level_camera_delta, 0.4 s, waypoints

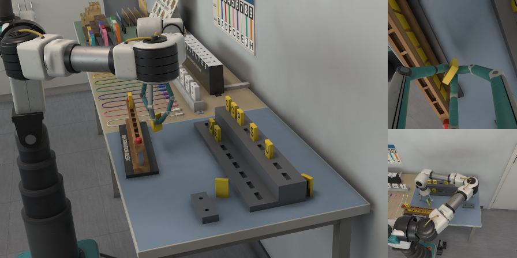R -159 698 1598, -1 100 1, 72 2 -69, 8, tips 0 -13 199, 6 7 197, -6 7 197. Base. Camera 813, -3 42 91, 100 6 0

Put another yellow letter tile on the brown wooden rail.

R448463568501423502492t500512496i492491496m507492496 B500500500
